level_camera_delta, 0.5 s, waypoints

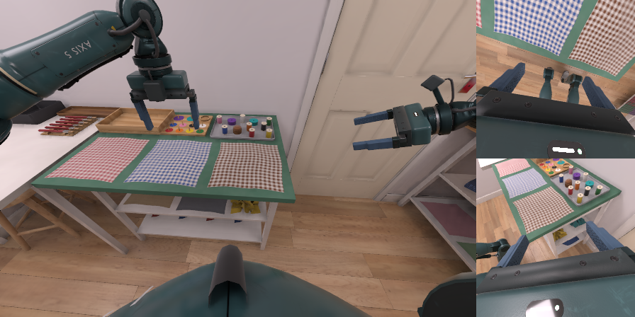R 336 239 379, -73 51 44, 46 -11 88, 110. L -169 206 366, 0 100 0, 100 0 4, 110. Base. Camera 436, 0 66 75, 100 0 0

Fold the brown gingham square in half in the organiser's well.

R328548550454489525500 L500501500
